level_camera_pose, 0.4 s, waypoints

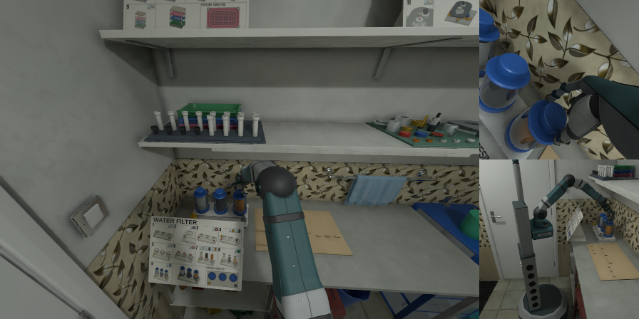R 1 647 727, 0 100 0, -18 0 98, 24, tips -7 20 124, 37 72 126, 6 45 69. Base. Camera 847, 0 50 86, 100 0 0
R500662432500600500482500598024t500500500i500500500m500500500 B500500500

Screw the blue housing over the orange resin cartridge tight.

R500662432500600500482500598001t509511501i495487498m500500499 B500500499
